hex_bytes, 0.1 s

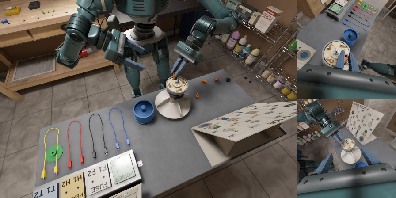R -40 324 396, 83 56 2, 2 0 -100, 88. L 107 438 432, -51 75 -41, -62 1 78, 13. Base. Camera 676, -3 83 55, 100 3 0

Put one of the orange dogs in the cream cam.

80080080080080080032C7DB802827800800800E91800800800
